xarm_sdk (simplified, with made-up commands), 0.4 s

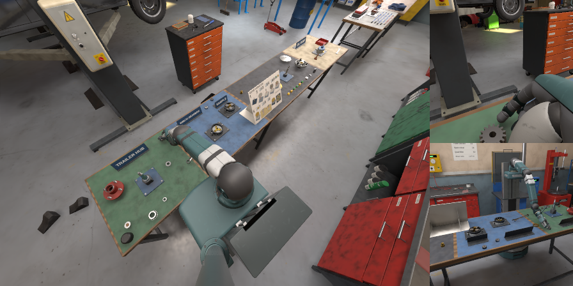R 779 80 869, 46 53 -71, 78 -62 4, 30, tips 15 15 124, 15 76 125, 6 44 74. Base. Camera -6 132 1850, 41 -31 -86, -61 -79 0
arm.set_servo_cartesian([779.4, 80.5, 869.1, 177.0, -44.8, 53.4])
arm.set_gripper_position(264)
arm.move_thumb(15.3, 15.3, 124.2)
arm.move_index(15.2, 76.3, 125.5)
arm.move_middle(6.3, 43.8, 74.0)
base.move(0.0, 0.0, 0.0)

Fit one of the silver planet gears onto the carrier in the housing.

arm.set_servo_cartesian([781.5, 82.7, 864.6, 176.9, -44.9, 53.5])
arm.set_gripper_position(182)
arm.move_thumb(15.6, 21.3, 124.2)
arm.move_index(15.3, 68.4, 125.5)
arm.move_middle(6.3, 44.0, 73.5)
base.move(0.1, 0.0, 0.0)
